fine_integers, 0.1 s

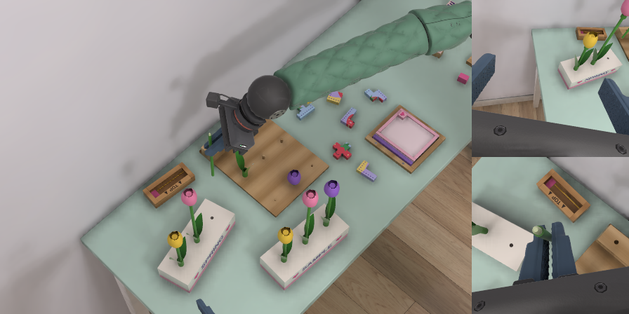R 779 288 994, 28 54 -80, 89 -45 1, 6. L 460 578 1105, 86 -6 -50, -11 -99 -7, 110. Base. Camera 23 700 2390, 43 -27 -86, -57 -82 -3
77869,28795,99430,-23029,-14133,-7814,567,46042,57813,110510,-27137,2025,-15644,11000,0,0,0

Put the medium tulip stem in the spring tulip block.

73277,32268,99878,-22448,-14851,-7472,42,46001,57801,110526,-27121,2028,-15661,11000,-4,-6,0
